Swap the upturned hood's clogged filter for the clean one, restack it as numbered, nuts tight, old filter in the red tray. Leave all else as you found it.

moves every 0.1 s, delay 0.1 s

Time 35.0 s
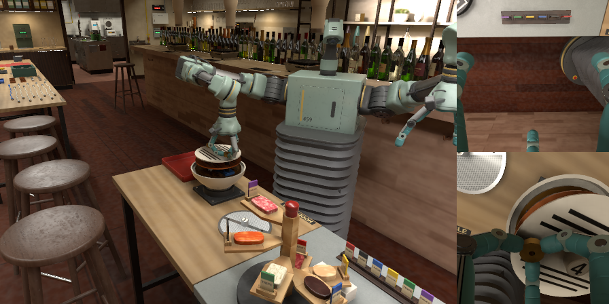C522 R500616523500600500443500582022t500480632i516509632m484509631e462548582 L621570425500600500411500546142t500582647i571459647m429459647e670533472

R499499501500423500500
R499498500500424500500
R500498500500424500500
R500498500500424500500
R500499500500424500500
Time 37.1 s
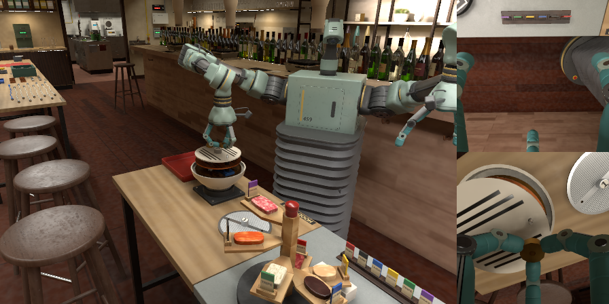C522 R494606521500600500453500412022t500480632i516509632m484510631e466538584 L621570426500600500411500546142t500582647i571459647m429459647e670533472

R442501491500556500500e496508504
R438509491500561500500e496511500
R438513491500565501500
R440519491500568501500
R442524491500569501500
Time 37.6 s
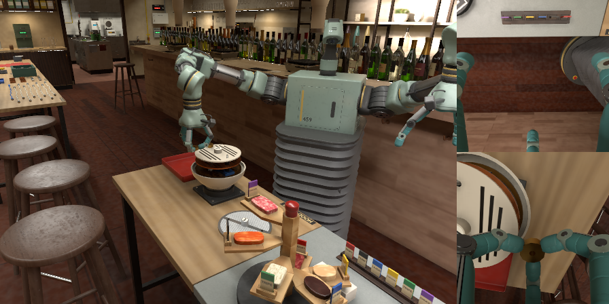C522 R469609516501600501402501480022t500480632i516509632m484510631e464541587 L621570426500600500411500546142t500582647i571459647m429459647e670533472

R445530492500569501500m509495495
R448535492500568501500
R453541493500565501500
R458546494499561501500
R466552495499556501500
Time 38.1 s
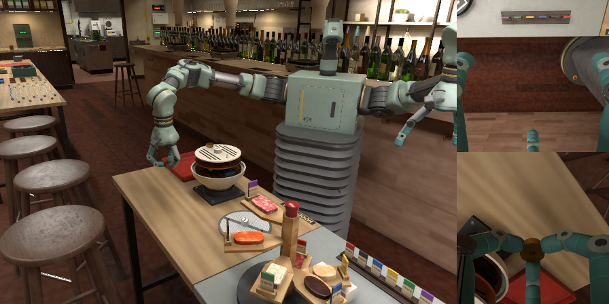C522 R446624512501600501431500572022t500480632i516509632m484510632e462552581 L621570426500600500411500546142t500582647i571459647m429459647e670533472

R473556496499551501500
R483558498500545501500
R491557499500538501500
R497551500500525501500
R500543501
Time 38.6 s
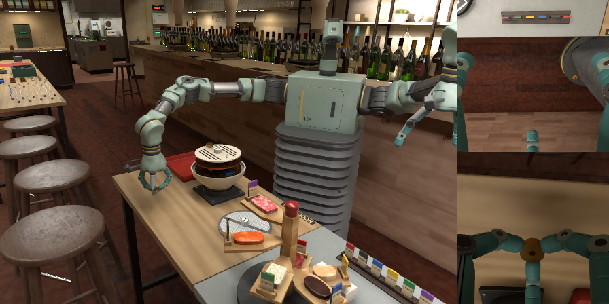C522 R436648511500600501493499600022t500480632i516509632m484510632e461567574 L621570426500600500411500546142t500582647i571459647m429459647e670533472

R501531501
R501521501t500506496i492496496m507497497
R501510500t500502499i497499499m503499499
Rt500499500i501500500m499500500
Rt500497500i502501500m498501500
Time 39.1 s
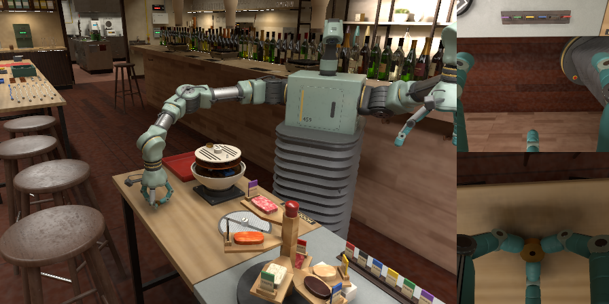C522 R436660511500600501499499600023t500480632i516509632m483510632e462575572 L621570426500600500411500546142t500582647i571459647m429459647e670533472

Rt500496500i503501500m497501500
Rt500496500i503502500m497502500
Rt500497500i505503500m496502500
hold
hold
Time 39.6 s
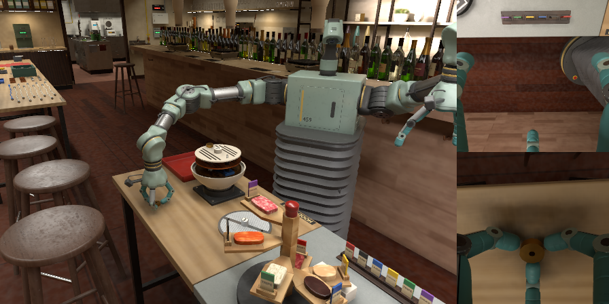C522 R436660511500600501499499600032t500475632i521512632m479512632e462575572 L621570426500600500411500546142t500582647i571459647m429459647e670533472

hold
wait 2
R501488501t500500501
R501475501500501500500
R501459501500507500500
R503449503500514500500
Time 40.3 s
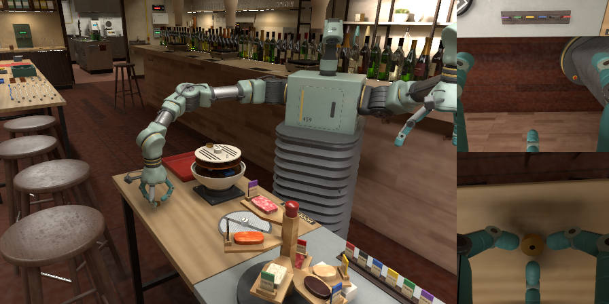C522 R436655511500600500500500600035t500474633i523513632m478513632e461574572 L621570426500600500411500546142t500582647i571459647m429459647e670533472

R505442505500527500500e500467510
R509440508500537500500
R515441512500546500500
R521443516500552500500
R527447521500557500500
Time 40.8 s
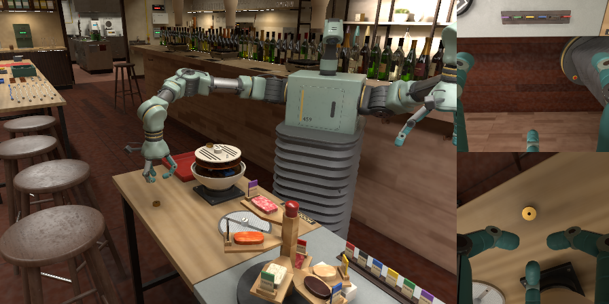C522 R439632513499600500545500589035t500474633i523513632m478513632e461560579 L621570426500600500411500546142t500582647i571459647m429459647e670533472

R531451524500561499500
R535458528500564499500
R538463530500566499500
R540469532500567499500
R542473533501568499500
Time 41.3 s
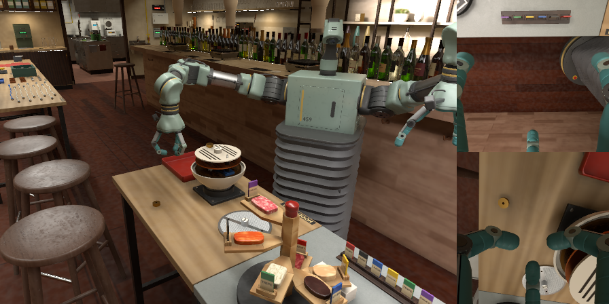C522 R453613524499600499598501519035t500474633i523513632m478513632e460552594 L621570426500600500411500546142t500582647i571459647m429459647e670533472

R544478535501567499500e500500527
R546482536501566499500e501500525
R546488536500563500500
R546493536500560499500
R540500532500555499500
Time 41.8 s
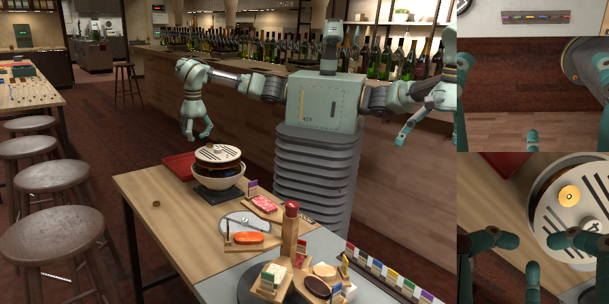C522 R471605539499600500571500430035t500474633i523513632m478513632e460552607 L621570426500600500411500546142t500582647i571459647m429459647e670533472

R533507527501551499500
R523517518501542499500
R514525511501532499500
R507528505500520499500
R503526503t500503499i498499500m502499500
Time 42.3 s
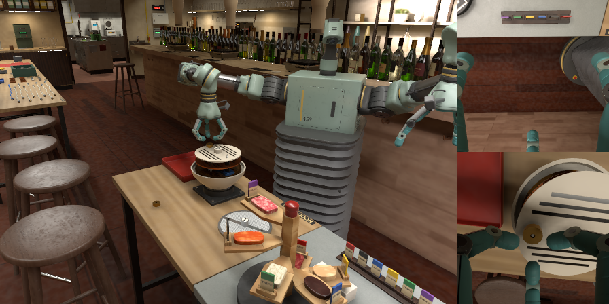C522 R483611548499600500514500401035t500474633i523513632m478513632e459558613 L621570426500600500411500546142t500582647i571459647m429459647e670533472

R501517501t500505499i496498500m504498500
R501509501t500505500
Ri496498500m504498500
Rt500503500i496498500m504498500
Rt500498500i499500500m501500500
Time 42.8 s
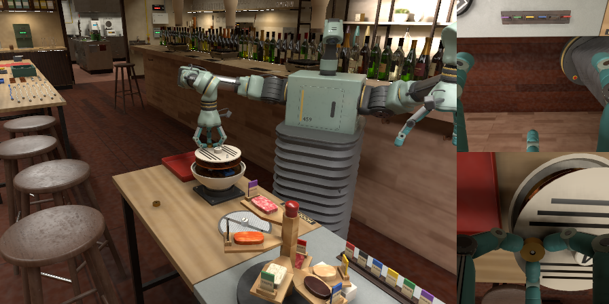C522 R483617548500600500509500400026t500479633i519511632m482511632e459562614 L621570426500600500411500546142t500582647i571459647m429459647e670533472

Rt500501498i497498498m503498498
Rt500503497i494497496m506496496
Rt500505497i493496495m507496495
Rt500506498i493496496m508496496
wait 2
Rm507495496
hold
R501498501500499500500
R501498501500480500500
R502498501500456500500e500494499
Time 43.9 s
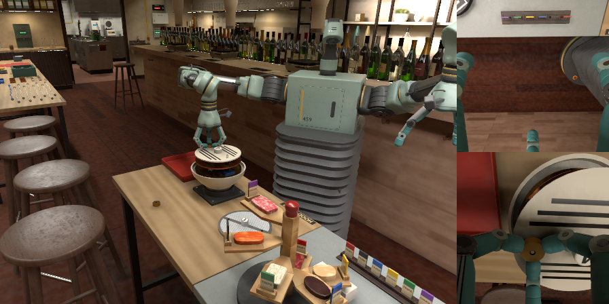C522 R483617548500600500510500401022t500481632i516510632m484510632e459562614 L621570426500600500411500546142t500582647i571459647m429459647e670533472

R502498501500435500500
R502498501500426500500
R502498502500424500500
R501498502500424500500t500505497i493494496m509496495e501493498
R501498502499424500500t500506496i492493494m510495493
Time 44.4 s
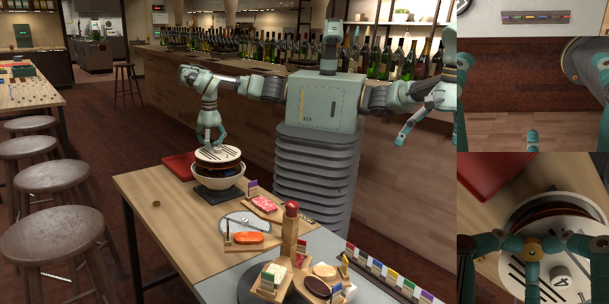C522 R483617548500600501587500450022t500481632i516510632m483509632e459560614 L621570426500600500411500546142t500582647i571459647m429459647e670533472

R501498502499424500500t500507496i491492494m512495493
R501498502499423500500
R501498502500423500500t500506496i492493494m510496493
R500498502500423501500t500507496m512495493e501493498
R500498502500424501500
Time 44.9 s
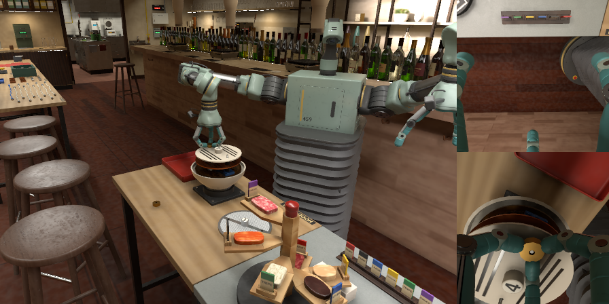C522 R483617549500600500582500557022t500480632i516510632m484509632e459558615 L621570426500600500411500546142t500582647i571459647m429459647e670533472

R500498502500424500500
R500498502500424500500
R499498502500423500500e501494500
R499498501500423500500
R499498501500424500500
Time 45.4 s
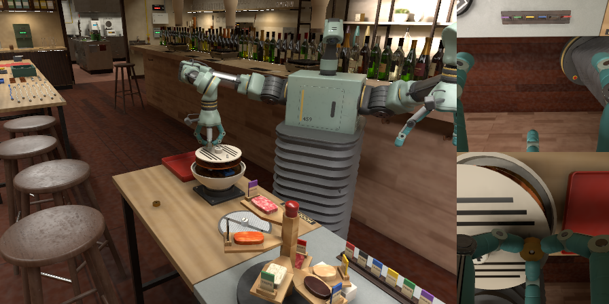C522 R483617549500600500484500599022t500480632i516509632m484509632e460556615 L621570425500600500411500546142t500582647i571459647m429459647e670533472

R499498501500424500500
R500498501500424500500e501493499
R500499500500423500500
R500498500500424500500m510496494
R500498500500424500500
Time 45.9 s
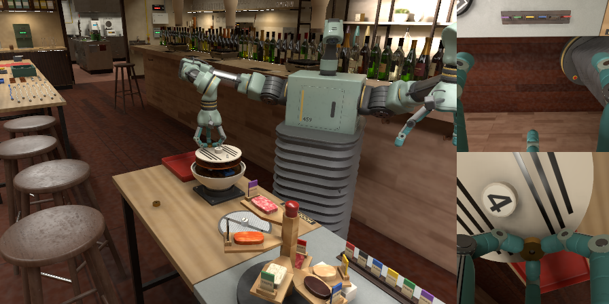C522 R483617549499600500404499528022t500480632i516509632m484509632e460554615 L621570426500600500411500546142t500582647i571459647m429459647e670533472

R500499500500424500500
R501499500500423500500e498504498
R501498500500423500500
R501498500500425500500
R501498501500444500500
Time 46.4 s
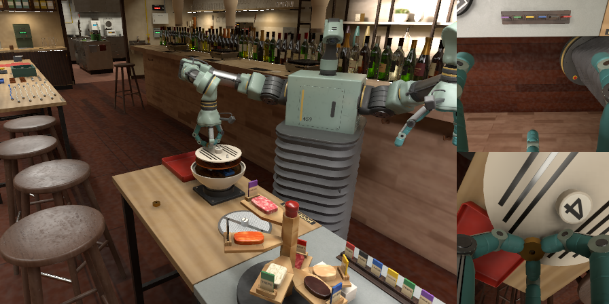C522 R483617548500600500433500426022t500480632i516509632m485509632e460554615 L621570426500600500411500546142t500582647i571459647m429459647e670533472

R501499501500468500500
Rt500506496i492494494m508495494
Rt500505497i494495496m506497496
hold
Rt500504498i495496497
R501498501t500502499i498498499m503499499
R501497501500502500500t500499500i501500500m499500500
R500495501500520500500t500498500i502501500m498501500
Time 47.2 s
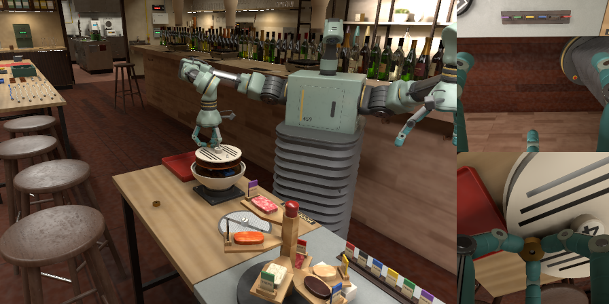C522 R483617548500600500466500406022t500480632i516509632m484510632e460554615 L621570426500600500411500546142t500582647i571459647m429459647e670533472

R500493501500544500500t500497500i503501500m498501500
R500494501500565500500t500496500i503502500m497502500
R500496502500574500500m497501500e500501498
R500498502500576500500i502502500m497501500
R501498502500576500500m498501500
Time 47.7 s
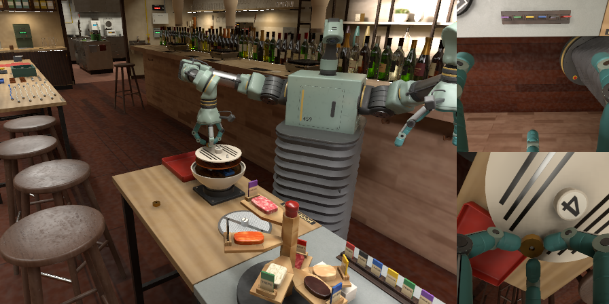C522 R483615548500600500417500444030t500476632i520511632m481512633e460555615 L621570426500600500411500546142t500582647i571459647m429459647e670533472

R501499502500576500500
R501499502500576500500
R501499502500576500500
R501499501500576500500e499502498
R502499501500576500500
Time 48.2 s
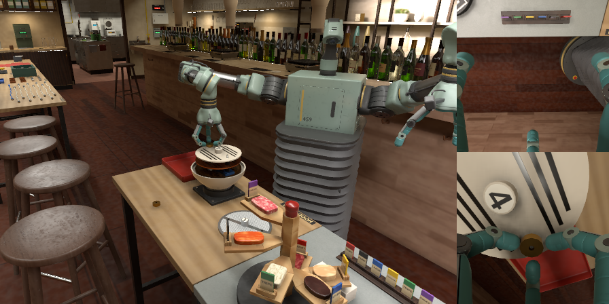C522 R483615549500600500413500550033t500475632i521512632m479512633e460557615 L621570426500600500411500546142t500582647i571459647m429459647e670533472

R502498501500577500500
R502498501500577500500
R502499501500576500500
R502499501500576500500
R501499501500576500500e500501496
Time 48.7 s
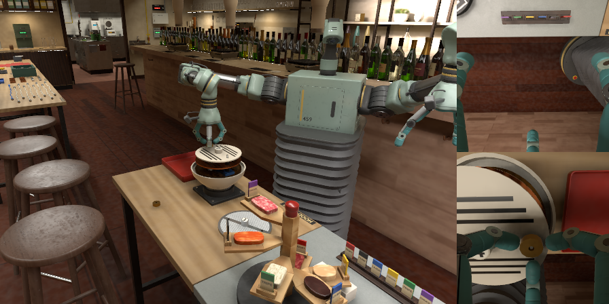C522 R483615549500600500508500600033t500475632i521513632m479512633e459559615 L621570426500600500411500546142t500582647i571459647m429459647e670533472

R501499501500576500500
R501499500500576500500
R502498500500576500500
R501499500500577500500
R501499500500577500500
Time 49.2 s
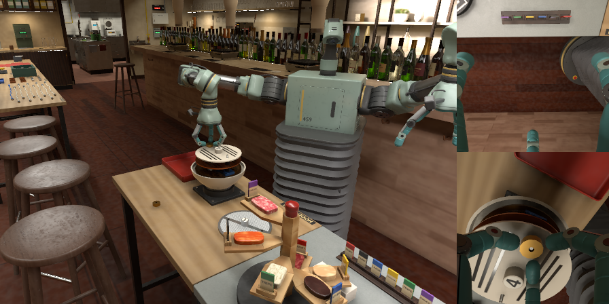C522 R483615549500600500593500537033t500475632i521513632m479512633e459560615 L621570426500600500411500546142t500582647i571459647m429459647e670533472

R500499500500577500500e499503496
R500499500500576500500
R500500500500576500500t500503500i498499500m502499500
R501502500500576500500t500506500i496497500m504497500
R500505500500575500500e499504497
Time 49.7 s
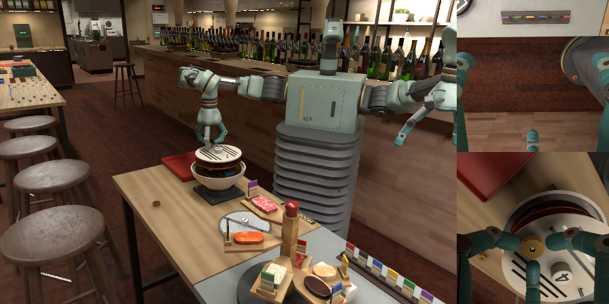C522 R483615548500600500573500432033t500475632i521512632m479512633e459562614 L621570426500600500411500546142t500582647i571459647m429459647e670533472

R500505500500556500500i496497500m504497500
R500503501500532500500t500499500i499500499m501499499
R501500501t500502498i495498497m505497497
Rt500506496i491495494m509495494
Rt500505497i492496495m507496495
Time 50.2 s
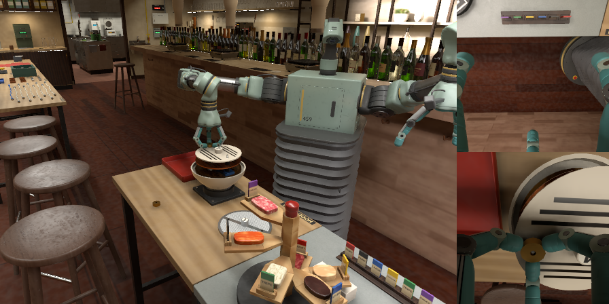C522 R483617548500600500509500400024t500479632i518510632m483510632e458564614 L621570426500600500411500546142t500582647i571459647m429459647e670533472

R501498500500498500500i494497497
R501498501500479500500m505497497
R501498501500455500500
R502498501500435500500
R502498501500427500500
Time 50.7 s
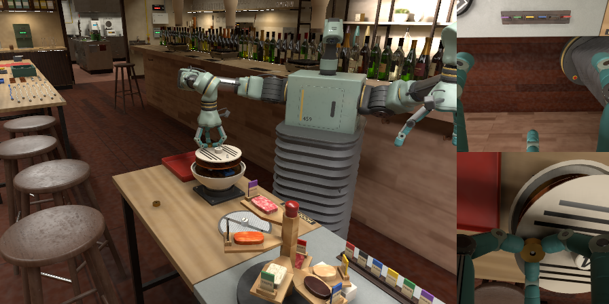C522 R483617548500600500529500404022t500480631i516510631m483508632e458564614 L621570426500600500411500546142t500582647i571459647m429459647e670533472

R502498501500424500500t500505498i493495496m508498496e500494500
R502498502500424500500t500506497i493495495m509497495
R502498502500424500500i492494494m510497494
R502498502500424500500t500506496
R501498502500423500500
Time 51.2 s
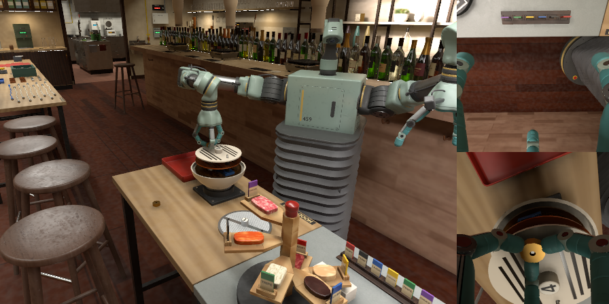C522 R483617548500600500598500482022t500480631i516510631m483508632e459562614 L621570426500600500411500546142t500582647i571459647m429459647e670533472

R501499503500423500500e501493500
R501498503500423500500
R500498503500424500500
R500498503500424500500
R500498502500424500500
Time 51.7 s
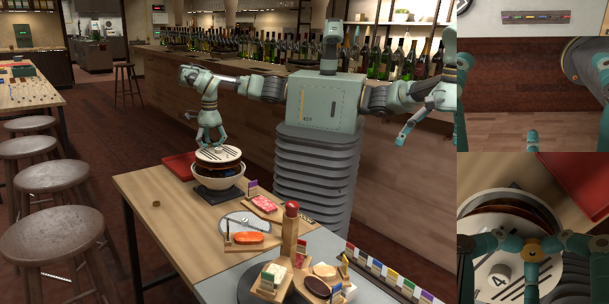C522 R483617549500600500559500581022t500480631i516509631m483508632e459560615 L621570425500600500411500546142t500582647i571459647m429459647e670533472

R500498502500424500500
R499498502500424500500e501493498
R499498502500424500500
R499498501500424500500
R499498501500423500500
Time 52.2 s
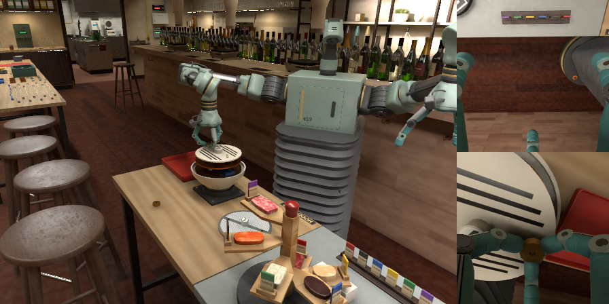C522 R483617549500600500453500588022t500480631i516509631m483508632e459558615 L621570425500600500411500546142t500582647i571459647m429459647e670533472

R500499501500423500500t500507496i493494495m510498494
R500498500500423500500e500492499
R500498500499424500500
R500498500499424500500
R500498500500424500500
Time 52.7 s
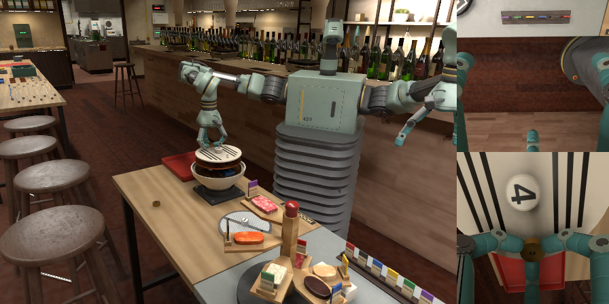C522 R483617549500600500400500495022t500480631i517509631m484508631e460556615 L621570426500600500411500546142t500582647i571459647m429459647e670533472

R501498500500423500500e501492497
R501498500500425500500
R501498500500444500500
R501498500500468500500
Ri493494495m508497495
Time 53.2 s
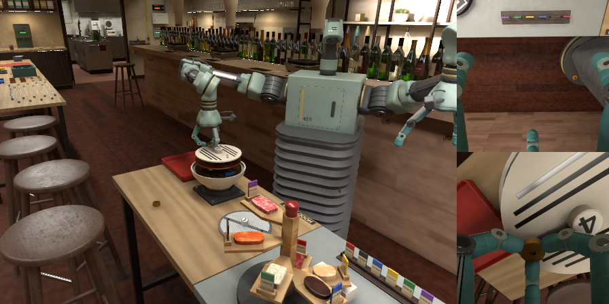C522 R483617548500600500457500410022t500480631i517509631m484508631e460554615 L621570426500600500411500546142t500582647i571459647m429459647e670533472

Rt500504498i495495497m505499497
hold
hold
hold
Rt500503498i497497498m503499498
R501496501500504501500t500501500i499500500m501500500
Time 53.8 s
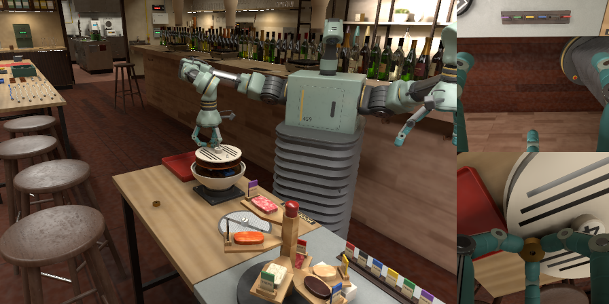C522 R483617548500600500466500406022t500480631i517508632m484508631e460554615 L621570426500600500411500546142t500582647i571459647m429459647e670533472

R501494501500525501500t500499500i501501500m499501500
R500493501500549500500t500497500i502501500m498501500
R500494501500567500500t500496499i503502499m497502499
R500496502500574500500e499503499
R500498502500576500500t500499500i502502500m497502500e500500498
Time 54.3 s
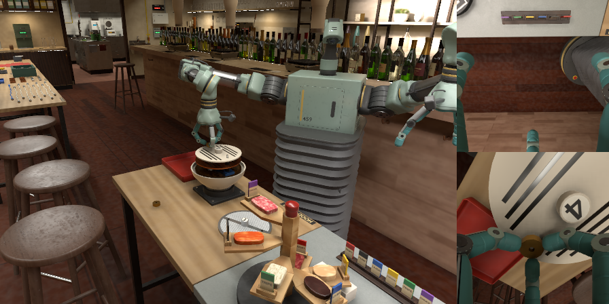C522 R483615548500600500422500438029t500476631i520510632m482510631e460554615 L621570426500600500411500546142t500582647i571459647m429459647e670533472

R501499502500577500500t500500501m498502501
R501499502500577500500t500500501i501501501m498501501
R501499502500576500500i501501501m499501501
R501499502500576500500m499501501
R501499502500576500500
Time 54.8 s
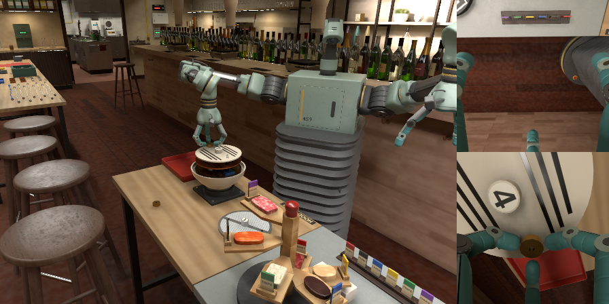C522 R483615549500600501410500544033t500475632i521512632m479512632e460556615 L621570426500600500411500546142t500582647i571459647m429459647e670533472

R502498501500576501500
R502498501500576501500e499502497
R502499501500576501500
R502499501500576500500
R502499501500577500500
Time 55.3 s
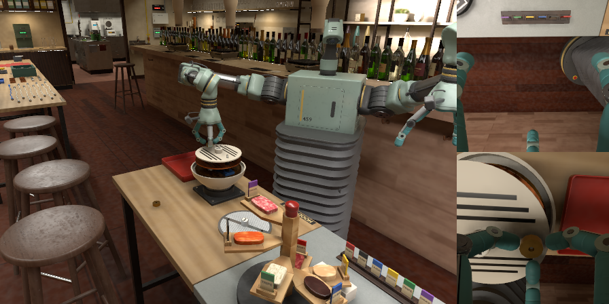C522 R483615549500600500501500600034t500475632i522512632m479512633e459558615 L621570426500600500411500546142t500582647i571459647m429459647e670533472

R501498500500577500500e499502497
R501499500500576500500
R501499500500576500500
R502499500500576500500
R501499500500576501500
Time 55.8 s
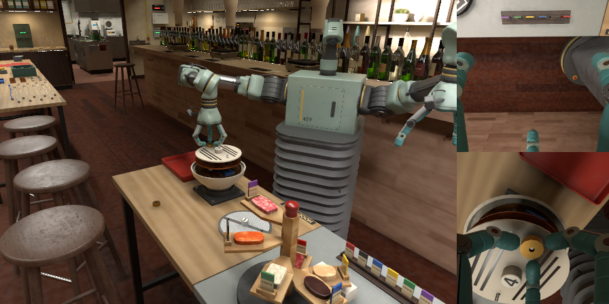C522 R483615549500600500591500543034t500475632i522512632m479512633e459560615 L621570426500600500411500546142t500582647i571459647m429459647e670533472

R501499500500576501500e499501496
R500499500500576500500
R501499500500577500500
R500500500500577500500t500505500i496498500m504498500
R500502500500577500500m504497500
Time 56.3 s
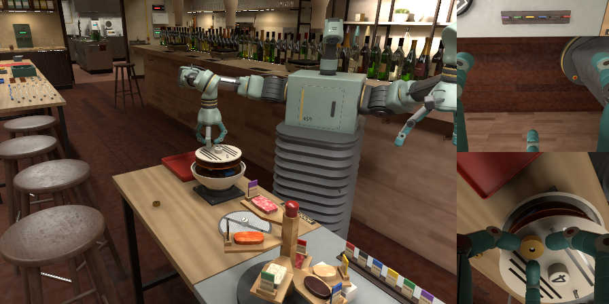C522 R483615548500600500577500437033t500475632i522512632m479512633e459562614 L621570426500600500411500546142t500582647i571459647m429459647e670533472

R500504500500572500500t500505500i496498500m504497500
R500503501500551500500t500503500i496498500m504498500e500501498
R501502501500527500500t500500499i498499498m502499498
Rt500503498i493497496m506497496
Rt500506496i489495493m510494493
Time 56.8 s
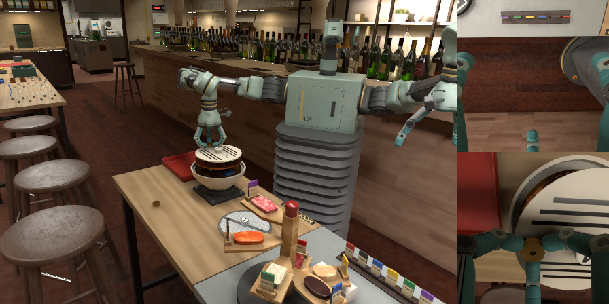C522 R483617548500600500510500400024t500479632i518509632m483510632e458563614 L621570426500600500411500546142t500582647i571459647m429459647e670533472

Rt500504497i493497496m506496496
R500498501500496500500
R500498501500475500500
R501498501500451500500
R501498501499433500500t500504498i493497496m506496496
